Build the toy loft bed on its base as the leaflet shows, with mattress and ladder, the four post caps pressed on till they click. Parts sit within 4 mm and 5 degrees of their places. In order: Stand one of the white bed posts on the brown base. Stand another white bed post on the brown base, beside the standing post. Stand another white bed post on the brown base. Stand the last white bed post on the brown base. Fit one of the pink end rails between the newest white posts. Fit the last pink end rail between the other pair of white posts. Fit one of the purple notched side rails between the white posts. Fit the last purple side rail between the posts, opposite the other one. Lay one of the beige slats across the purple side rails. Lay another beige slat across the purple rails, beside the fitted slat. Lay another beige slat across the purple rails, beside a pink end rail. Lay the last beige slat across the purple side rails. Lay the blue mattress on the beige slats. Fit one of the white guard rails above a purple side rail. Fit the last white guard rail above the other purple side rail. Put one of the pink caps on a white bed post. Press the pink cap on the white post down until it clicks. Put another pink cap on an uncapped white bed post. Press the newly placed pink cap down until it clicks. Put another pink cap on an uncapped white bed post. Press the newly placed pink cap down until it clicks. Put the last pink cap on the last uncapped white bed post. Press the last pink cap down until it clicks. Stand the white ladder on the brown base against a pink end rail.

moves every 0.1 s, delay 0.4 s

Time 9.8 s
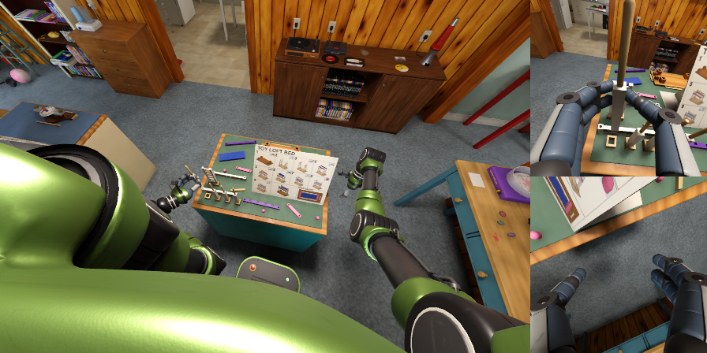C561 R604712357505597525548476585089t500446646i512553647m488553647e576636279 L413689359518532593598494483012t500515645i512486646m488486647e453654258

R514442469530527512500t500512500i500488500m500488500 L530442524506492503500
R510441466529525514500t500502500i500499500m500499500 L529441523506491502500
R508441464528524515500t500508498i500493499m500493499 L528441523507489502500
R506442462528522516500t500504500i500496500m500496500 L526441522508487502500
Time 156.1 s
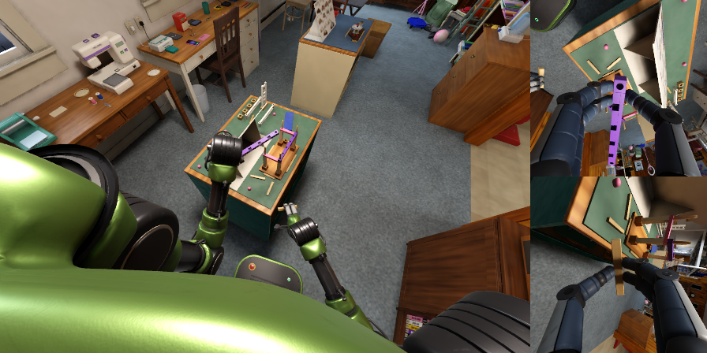C560 R524697321486557581490418556007t500487645i512512646m488511646e564651207 L470646356511595528448482583011t500515645i512487646m488487646e450654266

B494475514
B496485509
hold
B504496504
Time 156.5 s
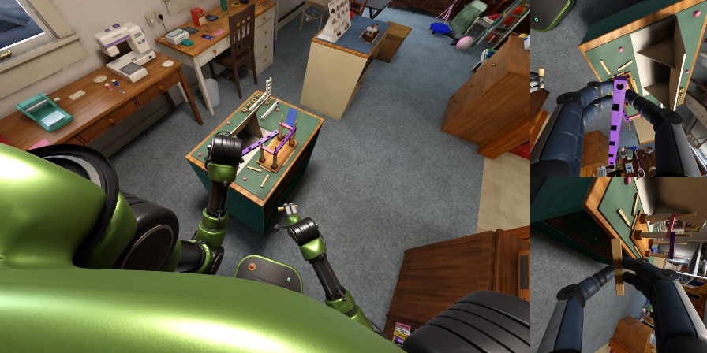C560 R523697321486557581490418556007t500487645i512512646m488511646e564651207 L469646356511595528448481583011t500515645i512487646m488487646e450654266

B511490509
B518481516
B525474522
B531468527
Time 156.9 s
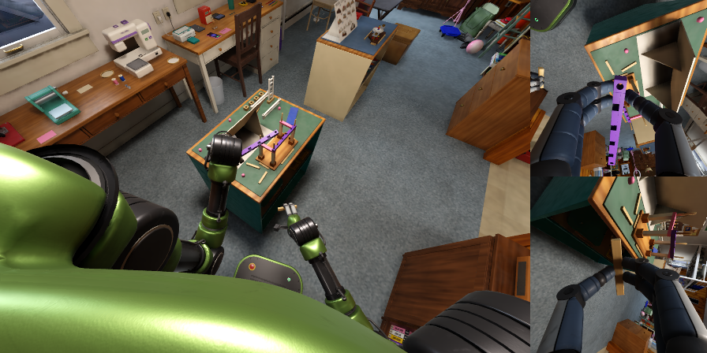C560 R523697321486557581490418556007t500487645i512512646m488511646e563651207 L469646356511595528448481583011t500515645i512487646m488487646e449654266

B536462531
B541458535
B545455539
B547454541
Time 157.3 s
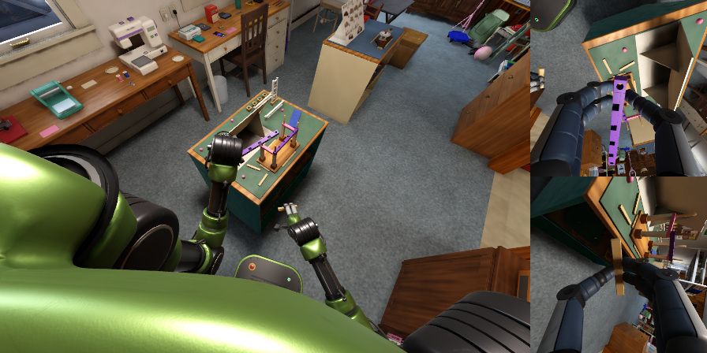C560 R525697320487557581490418556007t500487645i512512646m488511646e567651207 L471646356512595528448482583011t500515645i512487646m488487646e453654266

B548452542
B548452542
B547453541
B545456538
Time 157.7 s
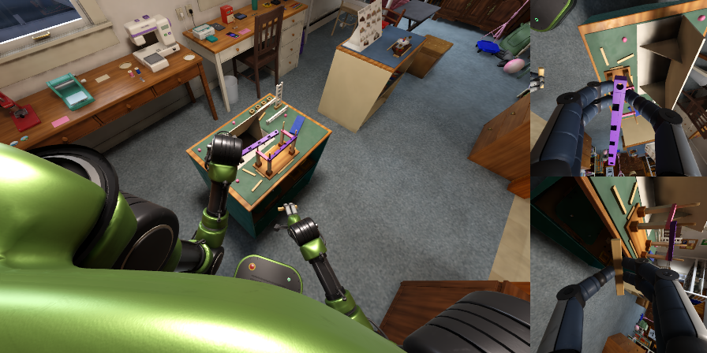C560 R524697321486557581490418556007t500487645i512512646m488511646e565651207 L470646356511595528448482583011t500515645i512487646m488487646e451654266

Ri500492497m500493498 B541459535
B537463532
B531468528
B525474522
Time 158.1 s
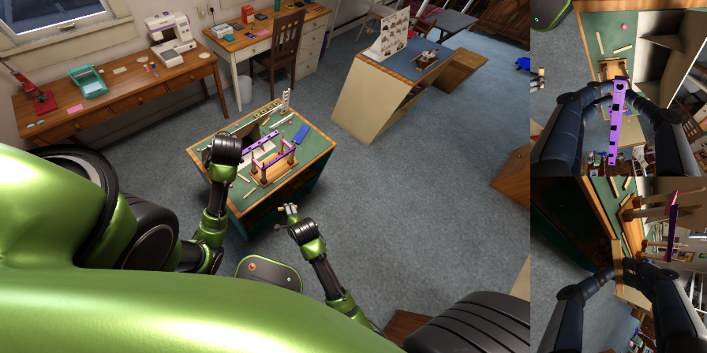C560 R523697320486557581490418556007t500487645i512512646m488511646e564651206 L470646356511595528448482583011t500515645i512487646m488487646e450654266

B518481516
B511488510
hold
hold
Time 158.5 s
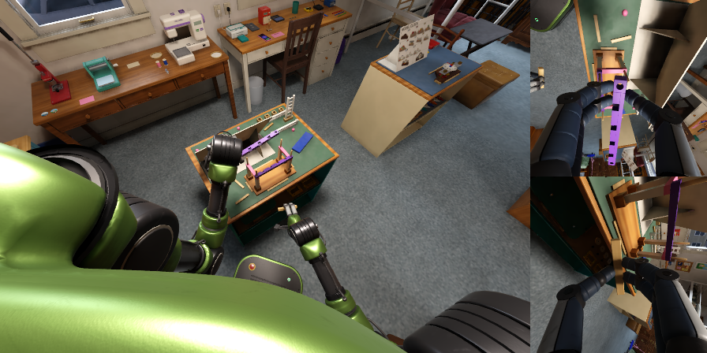C561 R523697320486557581490418556007t500487645i512512646m488512647e564651206 L469646355511595528448482583011t500515645i512487646m488487646e449654265

L498500500 B500500500
L503507509496500501500
L509516520492500502500
L515526534486500503500
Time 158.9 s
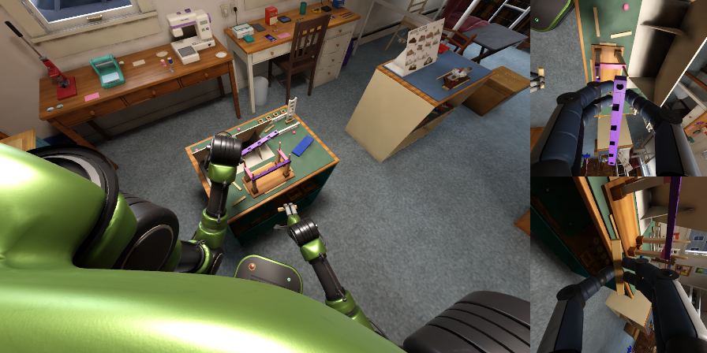C561 R523697320486557581490418556007t500487645i512512646m488512647e563651205 L469646355511595528448482583011t500515645i512487646m488487646e449654264

L518534542483500504500
L518538545482500504500
L516538541483500504500
L511535529488500503500
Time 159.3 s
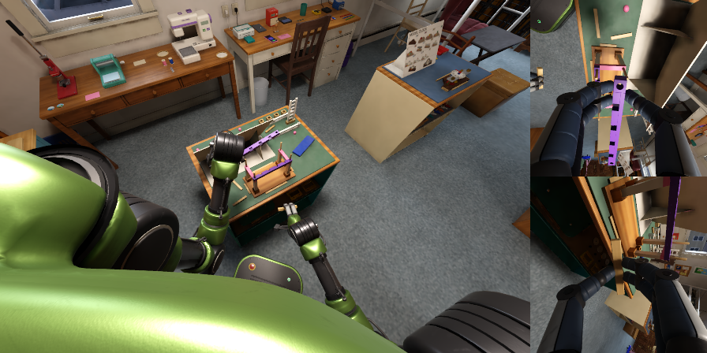C560 R524697321486557581490418556007t500487645i512512646m488512647e565651207 L471648358510596524448484584011t500515645i512487646m488487646e452654269

L507531516493500502500
L503521506
hold
hold
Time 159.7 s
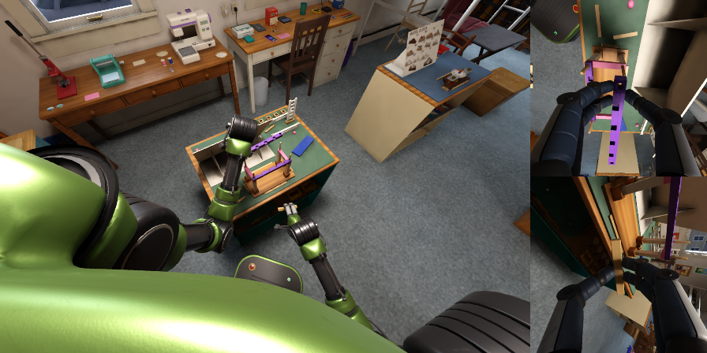C561 R524697320486557581490418556007t500487645i512512646m488512647e565651206 L476661372506600504448499586011t500515645i512487646m488487646e458650285

hold
Lt500492498i500509497
hold
hold
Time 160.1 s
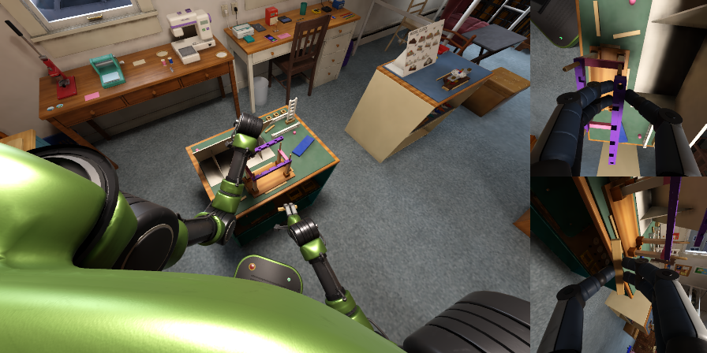C561 R524697320486557581490418556007t500487645i512512646m488512647e565651206 L478669376504600497448504586011t500515645i512487646m488487646e459649289

hold
hold
L500502497501501500500
L499505496
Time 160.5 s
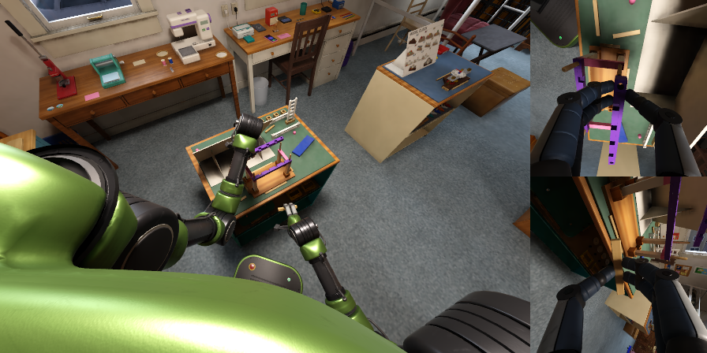C561 R524697320486557581490418556007t500487645i512512646m488512647e565651206 L478669376504600498448504586011t500516645i512487646m488487646e459649289

L499505496
L499502497501501500500
L500500498
hold
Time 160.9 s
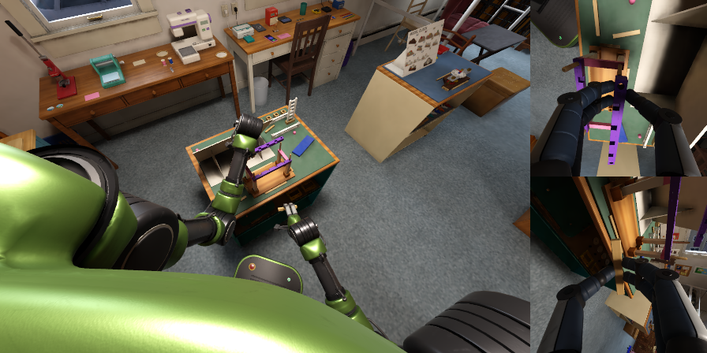C561 R524697320486557581490418556007t500487645i512512646m488512647e565651206 L478669376504600498449504586012t500516646i512487646m488487646e459649289

Rt500507498m500492497
hold
hold
hold
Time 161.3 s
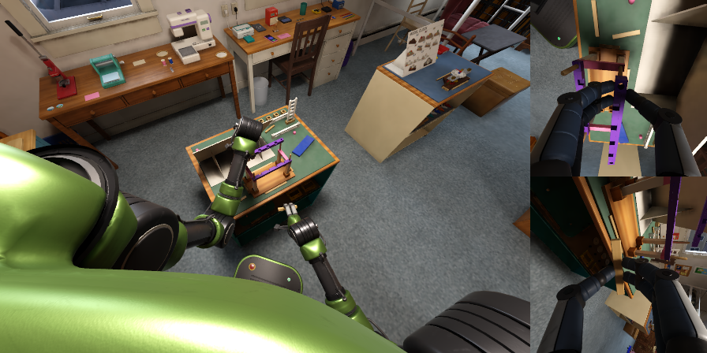C561 R524697320486557581490418556007t500487645i512512646m488512647e565651206 L478671375504600499450503586012t500516646i512487646m488487646e458650287

hold
L500499498501499501500
L500500498503499501500
L500500498503499501500
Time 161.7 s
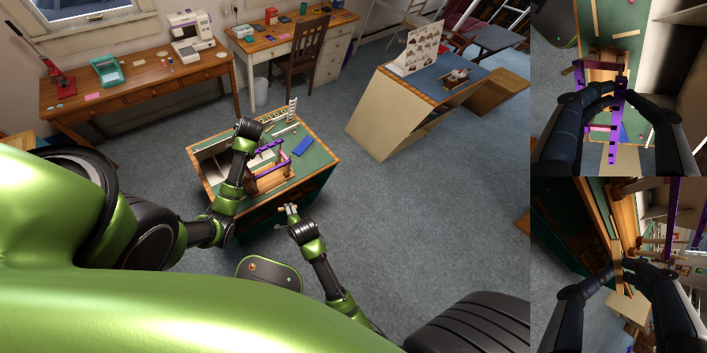C561 R524697320486557581490418556007t500487645i512511646m488511646e565651206 L478671375504600499450503586012t500516646i512487646m488487646e458650287

hold
hold
hold
hold
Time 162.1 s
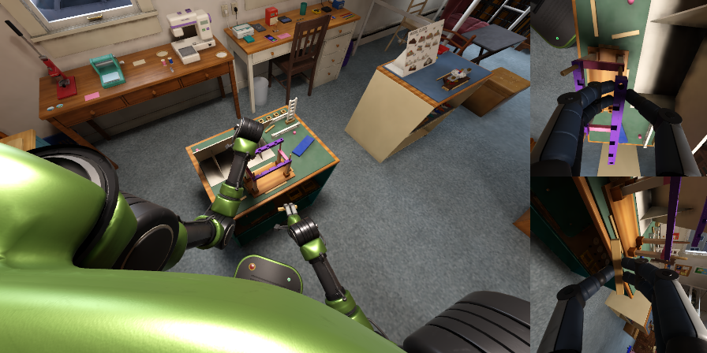C561 R524697320486557581490418556007t500487645i512511646m488511646e565651206 L478671375503600500449501586012t500516646i512487646m488487646e458650286

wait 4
L500501499501499501500
L500504499
L501507499t500490496i500507497m500507497
L500507499501500501500
L500505499
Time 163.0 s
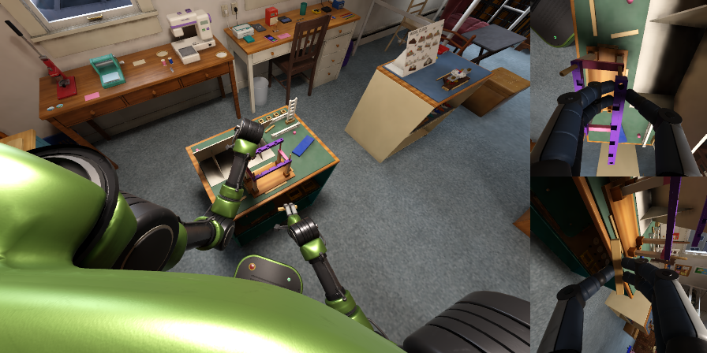C561 R524697320486557581490418556007t500487645i512511646m488511646e565651206 L478671375502600502449500586012t500516646i512487646m488487646e458650285

hold
hold
hold
hold
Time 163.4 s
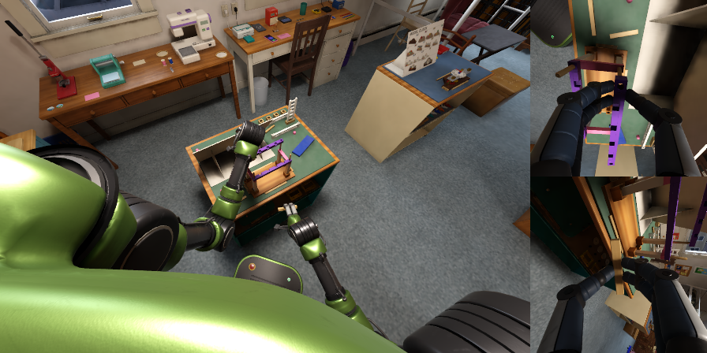C561 R524697320486557581490418556007t500487645i512511646m488511646e565651206 L478673375501600503448498586011t500515645i512487646m488487646e458651285

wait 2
L500507499
Rt500509497i500494498 L500515499
L500522499
L500524499
L500524499
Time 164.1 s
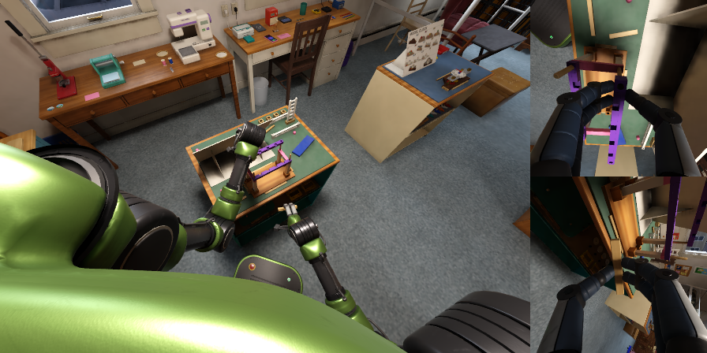C561 R524697320486557581490418556007t500487645i512511646m488511646e565651206 L478673375501600503448498586011t500515645i512487646m488487646e458651284

L500523499
L499520498
L499515499
L499509499
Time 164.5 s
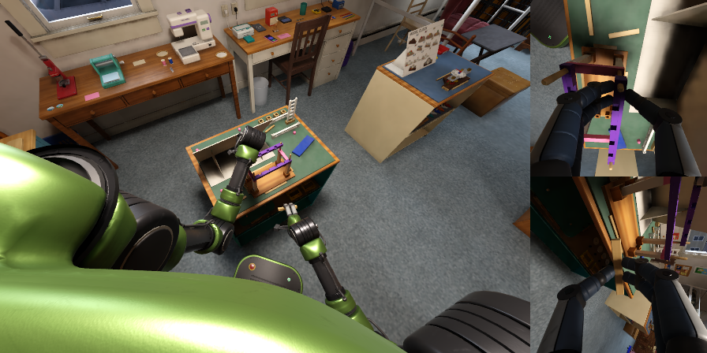C561 R524697320486557581490418556007t500487645i512512646m488511646e565651206 L478680375501600503448498586011t500515645i512487646m488487646e457651282

hold
L500501499
hold
hold
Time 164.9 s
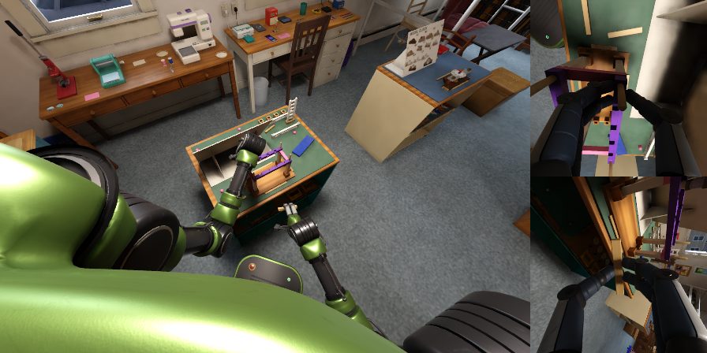C561 R524697320486557581490418556007t500487645i512512646m488511646e565651206 L478687375501600503448498586011t500515645i512487646m488487646e456652280

Lt500495498i500504499m500504499
Lt500499500i500500501m500500501
Lt500501500i500498500m500498500
Lt500503500i500497500m500497500
Lt500504500i500496500m500496500
Lt500504500i500495501m500496500
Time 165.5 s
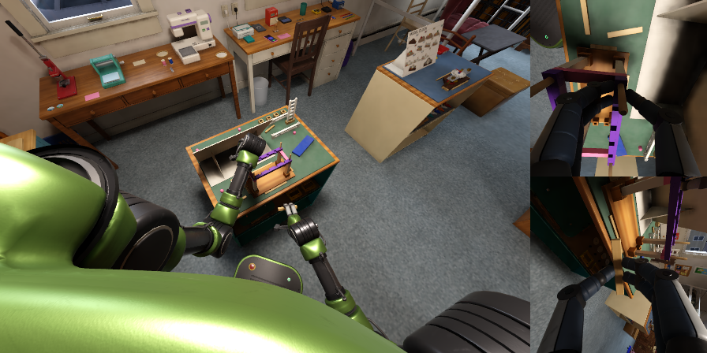C560 R524697320486557581490418556007t500487645i512512646m488511646e565651206 L478688376501600503448498586012t500516645i512487646m488486647e456652281

Lt500502500i500494501
Li500494501
Li500494502
Li500494502
hold
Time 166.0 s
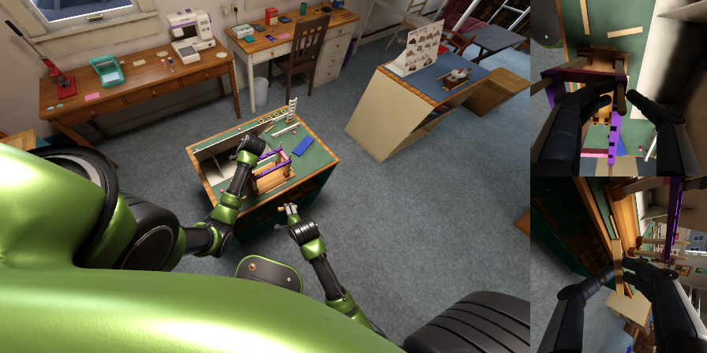C560 R524697320486557581490418556007t500487645i512512646m488511646e565651206 L478688375501600503448498586018t500519646i512486645m488483647e456652280

Li500494502
hold
Li500494502
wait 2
L499490498
L499478497t500503500i500490503m500497500
L501464498501500499500i500493502m500496500
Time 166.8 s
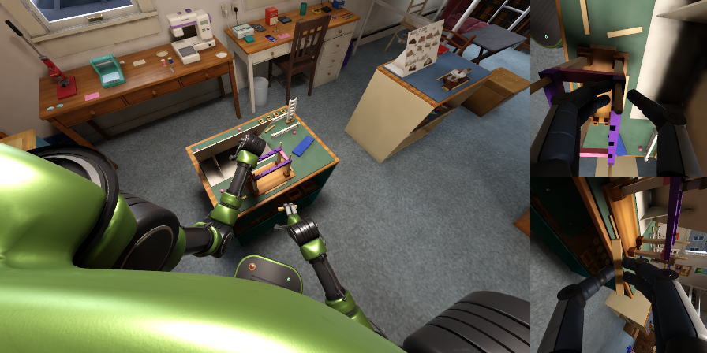C560 R524697320486557581490418556007t500487645i512512646m488511646e565651206 L478688375501600503448498586022t500521646i512483645m488481647e456652280

L505457499502499498500i500499500
L514455500503499496500i500502499
L519457501504498495500i500503499
L516466498504498494500
L506478493503498495500
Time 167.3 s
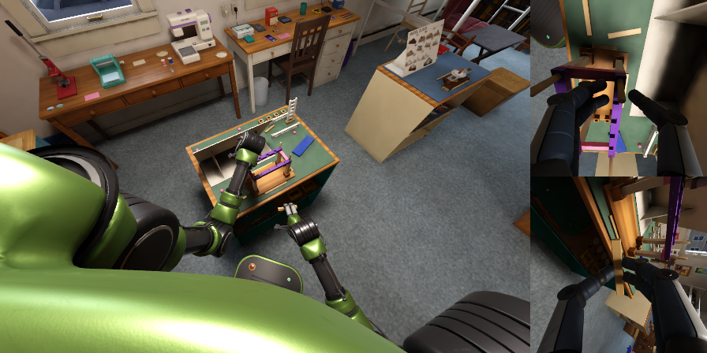C561 R524697320486557581490418556007t500487645i512512646m488511646e565651206 L478682375501600503448498586029t500523646i512474648m488479647e457652281

L489494486501498497500
L473507480499497499500
L461519474498497500500
L455526471497498501500
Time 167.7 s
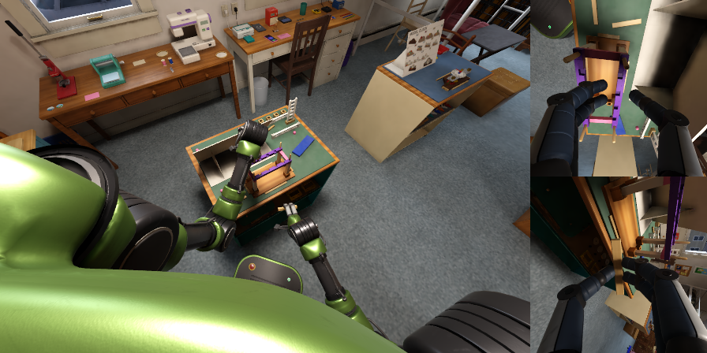C561 R524697320486557581490418556007t500487645i512512646m488511646e565651206 L483668375506600508446497584030t500524646i512477647m488477647e459651285

L456533468496498502500
L461539466496498503500
L471545464497498503500
L481549464497498503500
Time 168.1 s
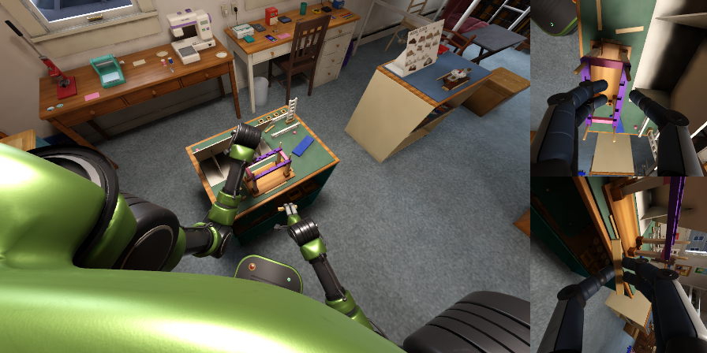C561 R524697320486557581490418556007t500487645i512512646m488511646e565651206 L477669370508599508444498583030t500524646i512477647m488477647e455652279

L492553464497498503500
L501554466498499503500
L506555468498499503500
L507553472499499503500
